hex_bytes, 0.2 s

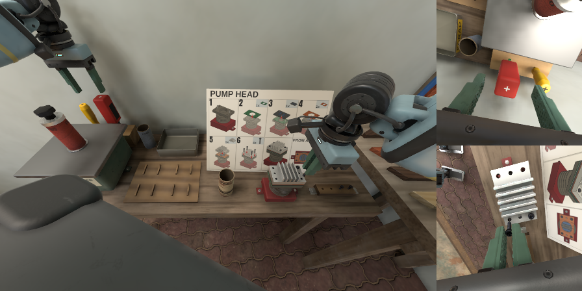R 243 346 240, 0 100 1, 0 -1 100, 10. L -422 246 484, 0 100 1, -100 0 -2, 68. Base. Head 24 47. Camera 1297, 0 73 68, 100 0 0

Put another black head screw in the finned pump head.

7FA7FE817800800800FFF80080080080080080062C800800800800800
